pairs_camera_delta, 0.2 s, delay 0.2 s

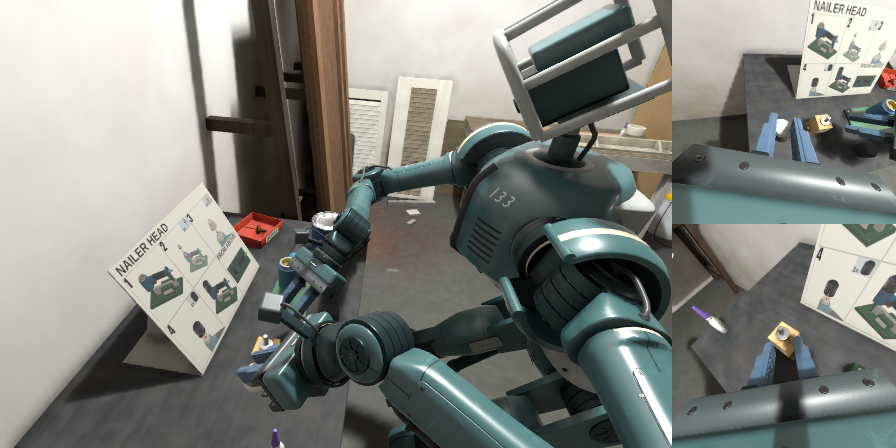R -96 170 724, -61 79 -9, -64 -43 64, 26. L -108 190 504, -71 33 63, 47 -45 76, 20. Base. Camera 1271, 5 -85 -52

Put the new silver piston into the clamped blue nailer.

R: position x=-1 y=+5 z=+2 | L: position x=+0 y=+0 z=+0 grip=-6 | base forward=+0 left=+0 turn_left=+0.0
